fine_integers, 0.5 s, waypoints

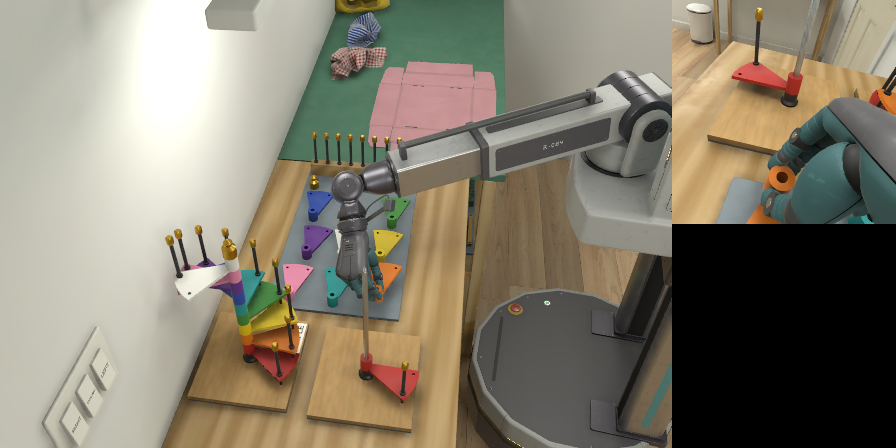R 517 425 889, -44 3 -90, 8 100 -1, 15, tips 15 31 122, 23 60 122, 6 62 123, -8 29 68, -17 30 59. Base. Camera 290 1380 1966, 23 -71 -67, -96 -27 -4
51683,42467,88896,-1038,-26834,-158,1507,1518,3070,12202,2317,5965,12213,596,6188,12300,-782,2862,6773,-1656,2973,5862,0,0,0

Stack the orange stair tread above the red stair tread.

51219,45539,99836,-6080,-26253,-1366,18,1632,4763,11604,2200,5263,12016,561,5197,11909,-779,2880,6309,-1682,3142,5658,7,-23,1
